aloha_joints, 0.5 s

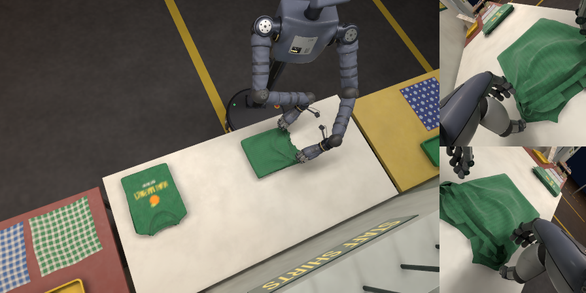R joints 57 1 -103 92 34 -113 145, 403 16 78, 3 -4 -100, 65 -76 5, 52, tips 15 13 125, 21 80 125, 4 81 126, -12 81 122, -28 83 109. L joints 42 21 -45 64 75 -60 -55, 597 92 78, 3 -7 -100, -32 95 -7, 52, tips 15 -13 125, 21 -81 125, 4 -80 125, -12 -81 121, -28 -82 109. Torso joints 818. Base. Camera 1115 -584 1584, -35 11 -93, 2 99 11
[0.734, 0.374, -0.791, 1.120, 1.303, -1.046, -0.965, 0.55, 0.015, -0.013, 0.125, 0.021, -0.081, 0.125, 0.004, -0.080, 0.125, -0.012, -0.081, 0.121, -0.028, -0.082, 0.109, 0.991, 0.014, -1.796, 1.604, 0.591, -1.979, 2.531, 0.55, 0.015, 0.013, 0.125, 0.021, 0.080, 0.125, 0.004, 0.081, 0.126, -0.012, 0.081, 0.122, -0.028, 0.083, 0.109, 0.818, 0.000, 0.000, 0.000]

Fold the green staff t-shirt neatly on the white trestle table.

[0.757, 0.331, -0.783, 1.024, 1.364, -1.077, -1.109, 0.67, 0.015, -0.007, 0.125, 0.021, -0.087, 0.125, 0.004, -0.086, 0.125, -0.012, -0.087, 0.121, -0.028, -0.089, 0.109, 0.981, 0.002, -1.832, 1.555, 0.557, -1.975, 2.529, 0.67, 0.015, 0.007, 0.125, 0.021, 0.087, 0.126, 0.004, 0.087, 0.126, -0.012, 0.087, 0.122, -0.028, 0.089, 0.109, 0.818, 0.000, 0.000, 0.000]
